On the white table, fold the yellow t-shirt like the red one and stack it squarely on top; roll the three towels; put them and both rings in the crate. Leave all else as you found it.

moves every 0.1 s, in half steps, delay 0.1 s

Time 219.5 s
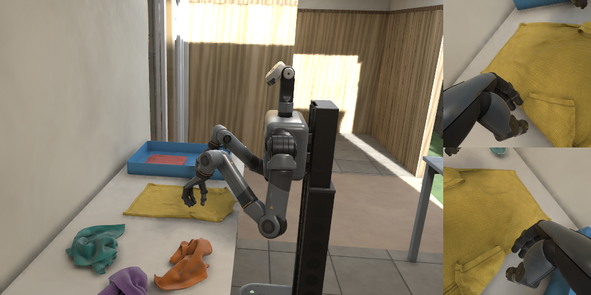C518 R486682702517598505406518471028t517525624i526569625m506569625r485569621e570682721 L478681623516598492588482455028t516475624i526431625m506431624r485431621e554681576

hold
hold
hold
hold
hold
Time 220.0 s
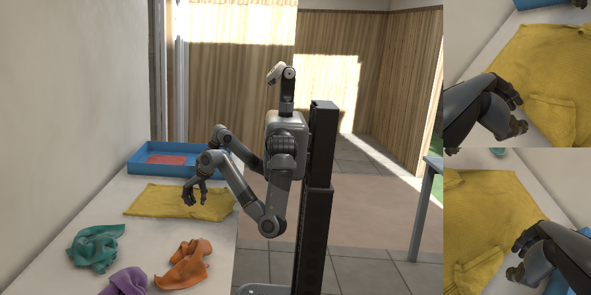C518 R487681702517598505406517472028t517525624i526569625m506569625r485569621e570682721 L479681623515599492588483455028t516475624i526431625m506431624r485431621e553681576

hold
R500498480498488502500 L474496500502510502500
R498496458496476504500 L444496501504522504500m500499500
R497494448495470507500 L432494502507526505500
R500494450495470507500 L434494500507526507500
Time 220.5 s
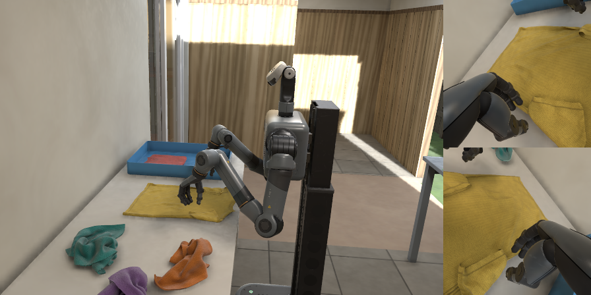C518 R487681699515599505407516466028t517525624i526569625m506569625r485569621e570683721 L476680623514599493585484450028t516475624i526431625m506431624r485431621e549680576

R502492452495470507500 L438494500505526508500
R502494452495470507500t500499500m500501500r500501500 L438494502505524508500t500501500i500499500r500499500
R500494450495472507500 L436494502507524505500
R500494450495472507500 L434494500507524505500
R500494450495470507500 L434494500507526507500
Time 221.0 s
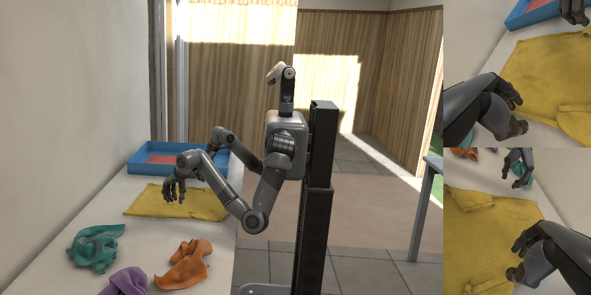C518 R486679684507600504421508439029t517524624i526569625m506570625r485570621e567682721 L456679624507600495570492429029t516476623i526430625m506430624r485430621e535677576

R500494452495470507500i500501500 L436494500505526508500
R500494452495472507500 L436492500505524506500
R500496452496472504500 L438496502507524505500
R504506451498472502500 L444506505504522504500
R506516451498474502500e484498505 L454516506500518502500
